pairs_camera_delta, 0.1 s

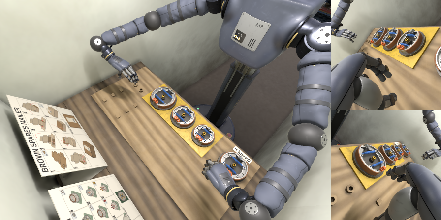R -209 -181 898, 12 69 71, 91 21 -35, 96, tips 15 -12 123, 21 106 124, 4 106 126, -12 107 121, -28 104 102. L 180 254 627, -20 39 90, 24 91 -34, 31, tips 15 -24 124, 24 -70 125, 7 -70 126, -10 -40 66, -22 -39 60. Base. Camera 800, 3 -55 -83

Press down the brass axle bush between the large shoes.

done
